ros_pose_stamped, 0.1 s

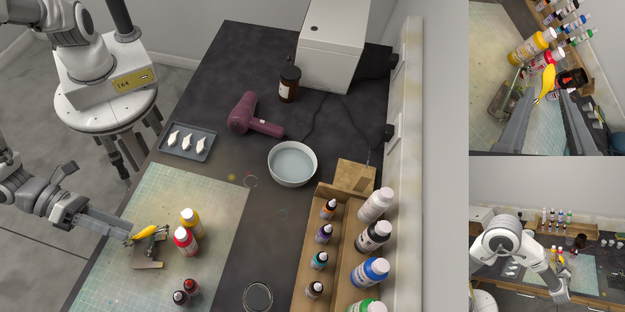R 560 -53 119, 63 66 -40, 66 -19 73, 35. Camera 862 87 735, -49 21 -84, 45 89 -4
pose: {position: {x: 0.5599, y: -0.0528, z: 0.1193}, orientation: {x: 0.543, y: 0.637, z: 0.546, w: 0.030}}
gripper: {position: 0.0351}

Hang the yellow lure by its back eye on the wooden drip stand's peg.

pose: {position: {x: 0.5651, y: -0.0471, z: 0.1168}, orientation: {x: 0.547, y: 0.633, z: 0.547, w: 0.026}}
